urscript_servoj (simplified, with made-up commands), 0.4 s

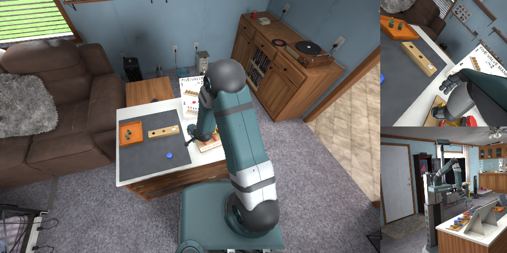R joints -19 46 130 -33 0, 475 160 938, 0 0 -100, 94 33 0, 42, tips 15 19 124, 24 75 125, 6 76 125. Torso joints 801. Base. Head 0 56. Camera 11 173 1744, 56 0 -83, 0 -100 0
servoj([-0.3345, 0.8008, 2.2737, -0.5814, -0.0077])
rq_move(144)
set_thumb([0.015, 0.019, 0.124])
set_index([0.024, 0.075, 0.125])
set_middle([0.006, 0.076, 0.125])
set_torso([0.801])
set_base([0.000, 0.000, 0.0000])
set_head([-0.0008, 0.9798])

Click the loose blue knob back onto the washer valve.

servoj([-0.5607, 0.8050, 2.2759, -0.5864, 0.0007])
rq_move(142)
set_thumb([0.015, 0.017, 0.124])
set_index([0.024, 0.076, 0.125])
set_middle([0.006, 0.077, 0.125])
set_base([0.000, 0.000, 0.0001])
set_head([-0.0037, 0.9798])
